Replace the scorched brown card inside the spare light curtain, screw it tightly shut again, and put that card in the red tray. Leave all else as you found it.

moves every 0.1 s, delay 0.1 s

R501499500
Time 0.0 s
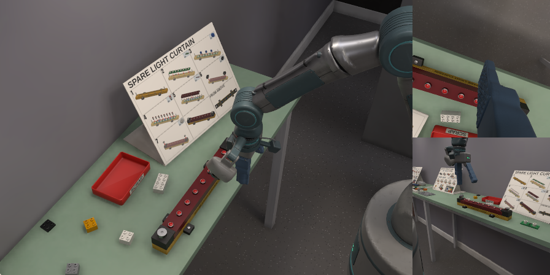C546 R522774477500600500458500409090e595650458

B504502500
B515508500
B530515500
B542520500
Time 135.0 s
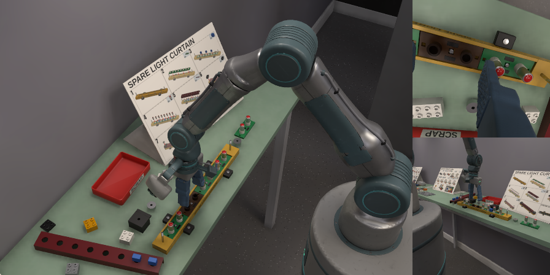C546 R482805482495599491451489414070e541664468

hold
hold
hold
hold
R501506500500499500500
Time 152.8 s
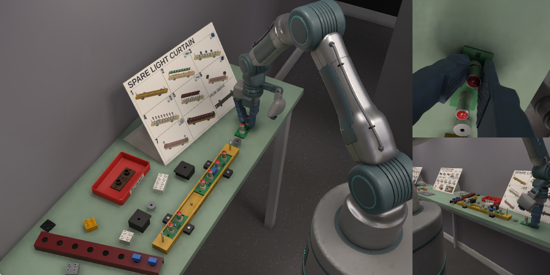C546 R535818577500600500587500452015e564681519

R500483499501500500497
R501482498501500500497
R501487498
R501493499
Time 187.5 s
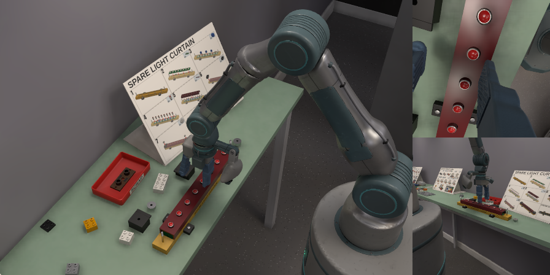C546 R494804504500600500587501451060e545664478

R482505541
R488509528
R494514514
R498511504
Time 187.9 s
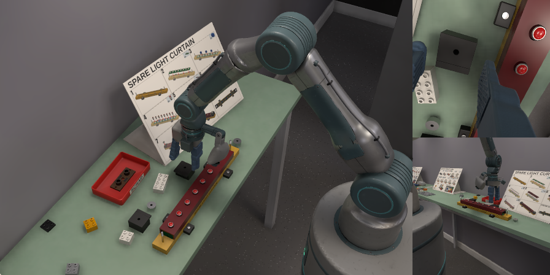C546 R488807518500600500587500451060e541670484

R500503501
hold
hold
hold
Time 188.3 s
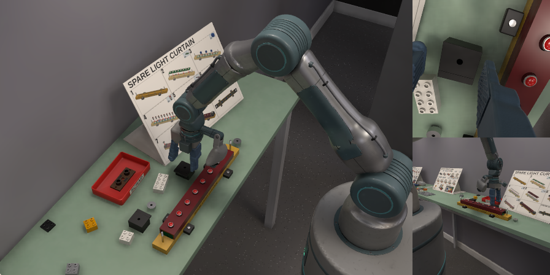C546 R487810520500600500587500451060e540672486

hold
R500507499
R500514499
R500518499
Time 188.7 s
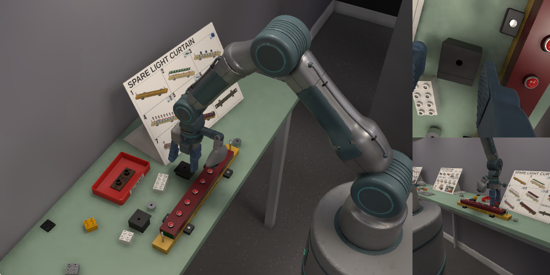C546 R487812520500600500587500451060e539673486

R500517500
R499513500500499500500
R498508501
R498503500
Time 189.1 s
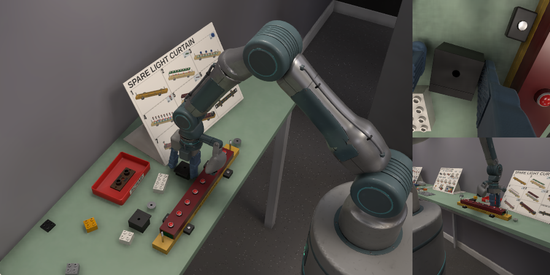C546 R486819520500600500587500451060e536677488

hold
hold
R501499500500500500460
R501499500500500500460
R501499500500500500460
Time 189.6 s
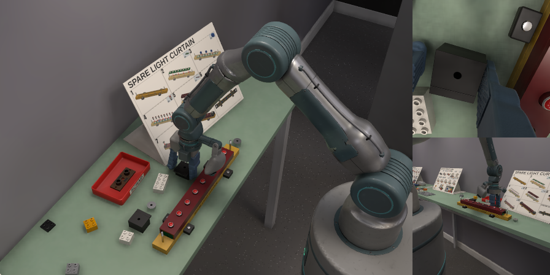C546 R486820520500600500587500451059e535678489

R501498499500500500460
R500498499500500500490
R500499499500500500490
R501498499500500500490
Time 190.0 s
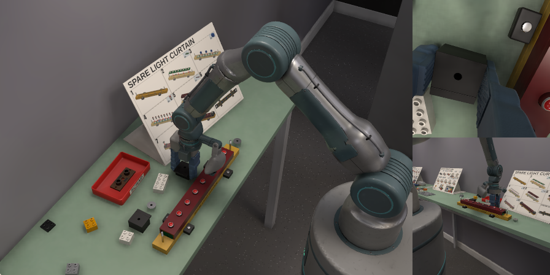C546 R486820520500600500587500451047e535678489

R501491499
R501483500
R501480500
R501482499
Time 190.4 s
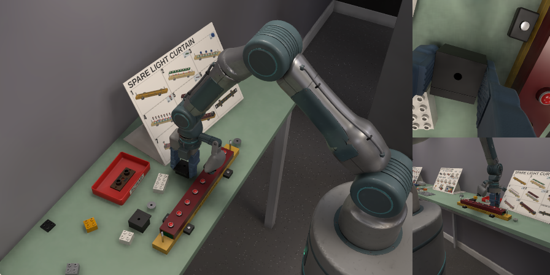C546 R486817520500600500587500452047e536676488

R500489499
hold
hold
hold
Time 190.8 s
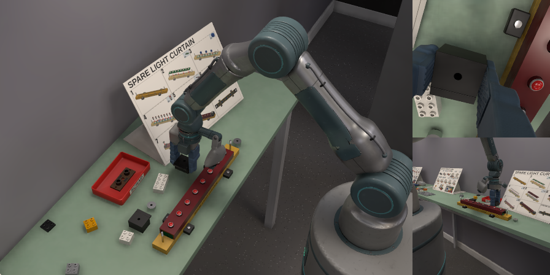C546 R486812520500600500587500451047e538674487

hold
hold
R510491504
R520484510
R533482517500501501500
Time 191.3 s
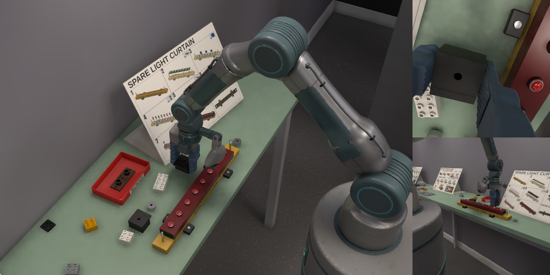C546 R488810521500600500587500452047e541671487

R542485522
R546486525
R547485526
R546486524
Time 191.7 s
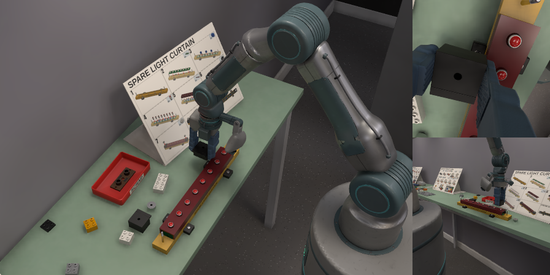C546 R503805530499600500587501451047e550666490

R542487522
R532494517
R522500511
R510502505
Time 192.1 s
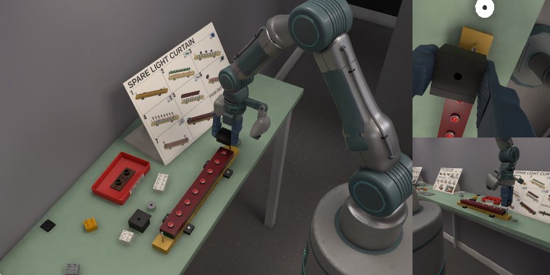C546 R521801540499600500587500451047e561662494

R503500501
hold
hold
hold
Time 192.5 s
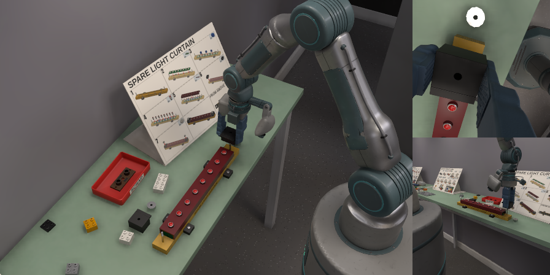C546 R522802541500600500587500451047e561662495

hold
R500498498
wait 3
R501501499
R501504499
R501506499
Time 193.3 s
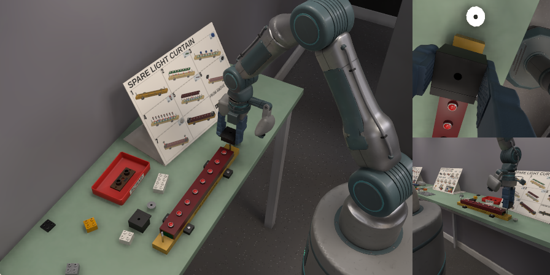C546 R522802541500600500587500451047e561662495

R501506499
R501503499
hold
hold
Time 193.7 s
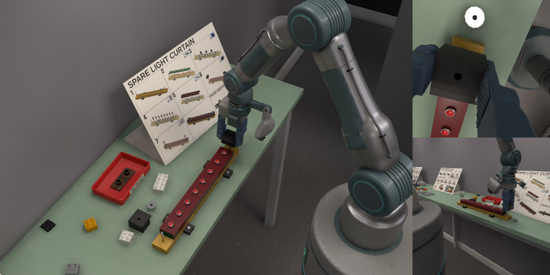C546 R522805541500600500587500451047e560664496

R500508499
R500518499
R500523499
R501519498
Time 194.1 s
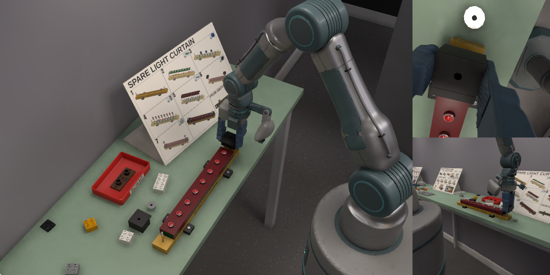C546 R522808541500600500587500451047e558666498

R501511498
R501503498
hold
hold
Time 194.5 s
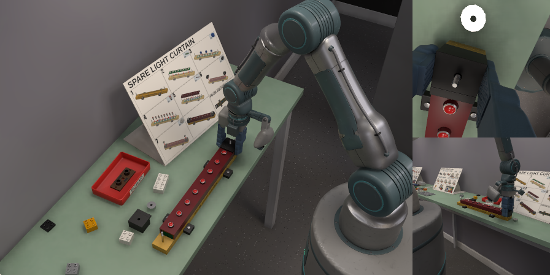C546 R522814541500600500587500451047e556669500

R500499499500500500513
hold
hold
hold
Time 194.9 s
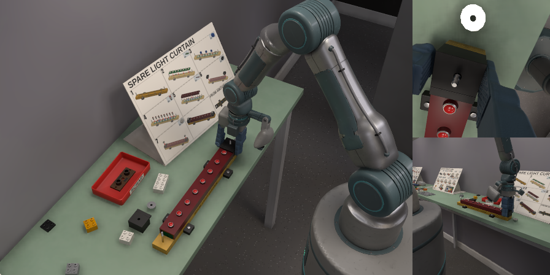C546 R522814541500600500587500451060e556669500

R501497499
R502492498
R503485497
R503472497
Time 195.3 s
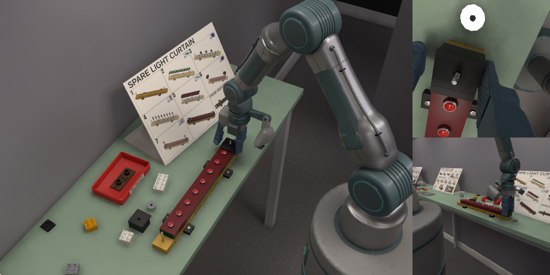C546 R522812540500600500587500451060e556668500

R502461498
R501452499
R501452500500500500477
R503467506
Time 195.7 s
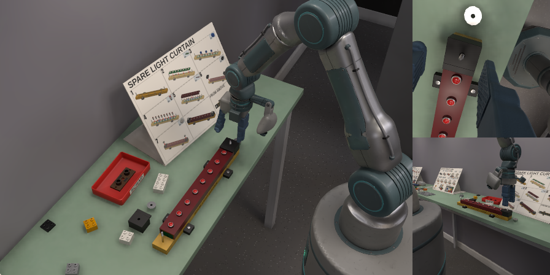C546 R523794540499600500587501451060e565658491

R505490512
R506518517
R506537518
R506544517
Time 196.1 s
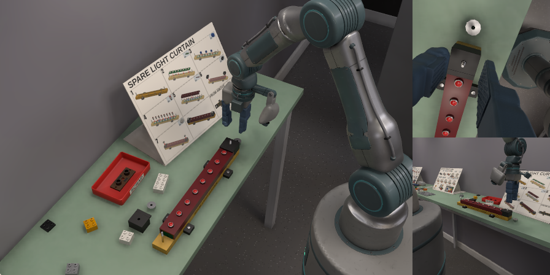C546 R525796546500600500587500451037e565659493

R506541516
R506532511
R504522508
R502510503
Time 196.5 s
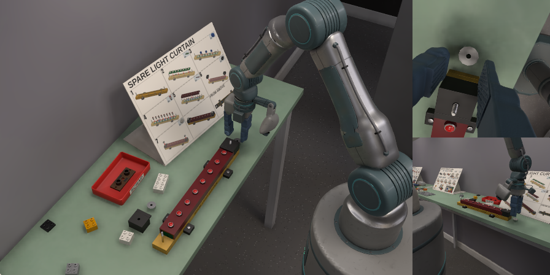C546 R527813552500600500587500451037e560671506

hold
hold
hold
R499508500
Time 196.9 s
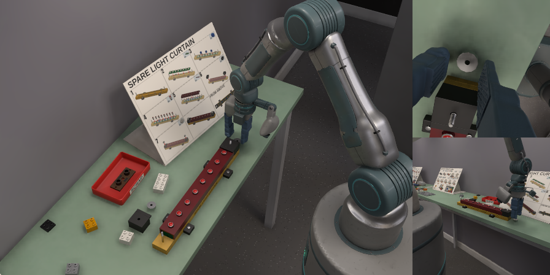C546 R527814553500600500587500451037e560671506

R499516501
R498517501
R497510501
R498504500
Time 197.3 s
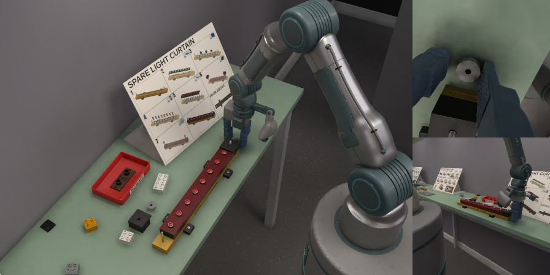C546 R526820553500600500587500451037e557675509

hold
hold
R500499499500500500463
hold
hold
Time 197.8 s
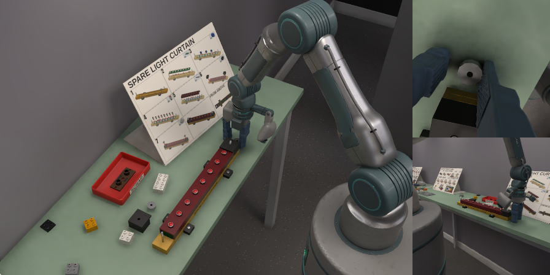C546 R526820554500600500587500451033e557676510

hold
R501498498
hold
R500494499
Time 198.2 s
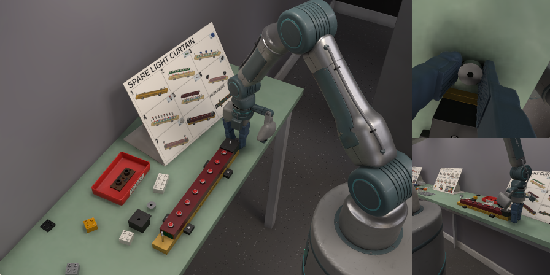C546 R526820553500600500587500451024e557676510

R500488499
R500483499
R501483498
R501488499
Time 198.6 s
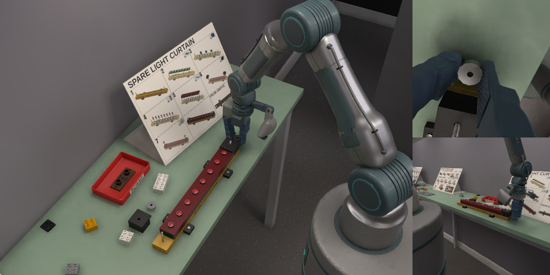C546 R526815553500600500587500451025e559673507

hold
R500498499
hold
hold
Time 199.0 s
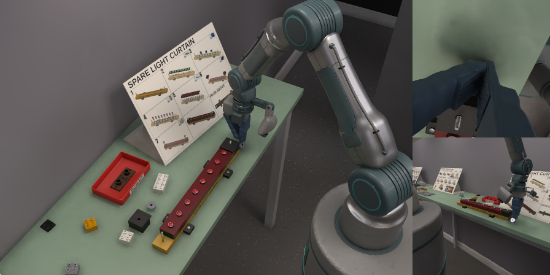C546 R526814554500600500587500451000e559672507

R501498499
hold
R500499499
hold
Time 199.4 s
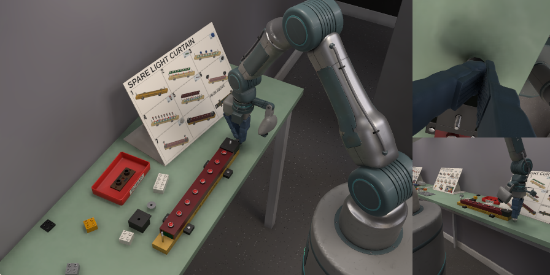C546 R526814554500600500587500451000e559672507

R501499498500500500537
R503498497
R504497497
hold
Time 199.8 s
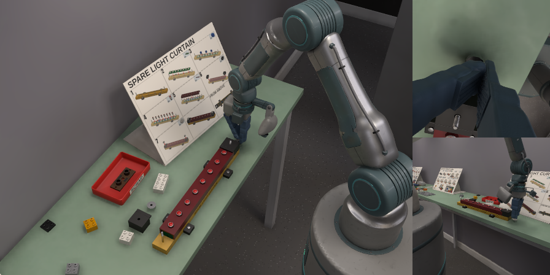C546 R526814553500600500587500451004e559672507

hold
R501499498
hold
hold
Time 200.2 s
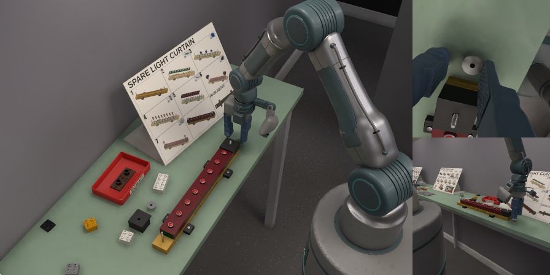C546 R527814553500600500587500451037e559671507

R500499499500502500500
R501501497500508500500
R501503495501515500500
R501507494501516500500
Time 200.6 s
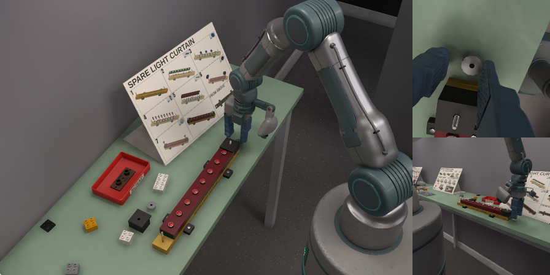C546 R527814552500600500583500444037e559671507

R501510496500513500500
R500512499500508500500
R498511502
R498506500
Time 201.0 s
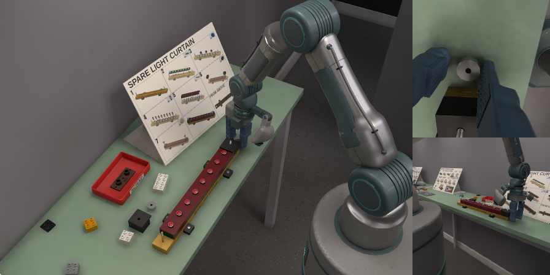C546 R527819552500600500573500431037e558674508

hold
hold
R501498499500500500463
hold
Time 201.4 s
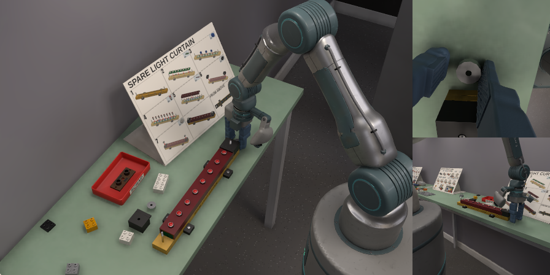C546 R527820552500600500573500432037e557675509

hold
R500499499
hold
hold
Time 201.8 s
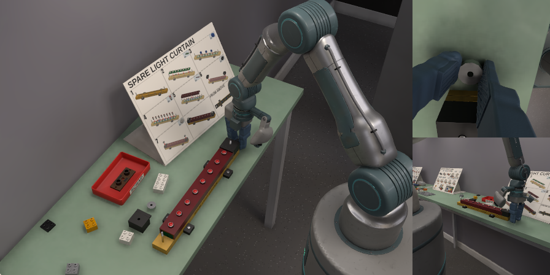C546 R527820552500600500573500431024e557675509

R500498499
R500492499
R501485499
R501482498
R501485498
